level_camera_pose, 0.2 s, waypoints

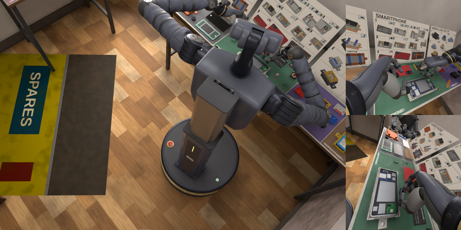R 536 1296 907, -16 99 3, -31 -8 95, 4, tips 17 33 106, 18 61 107, 7 44 66, -10 41 60, -21 41 54. L 404 1202 1014, 47 63 -61, -79 0 -61, 12, tips 17 -28 107, 17 -66 108, 6 -44 74, -10 -40 66, -21 -39 60. Base. Camera 2164, 3 92 40, 100 -4 0
R634824477484599503469492595004t500500500i500500500m500500500r500500500l500500500 L601800504547563439421500439012t500500500i500500500m500500500r500500500l500500500 B500500500

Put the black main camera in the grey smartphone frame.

R624825485481598504453488588000t500503499i500497499 L601800503548563439421500439012t501501500i500501500
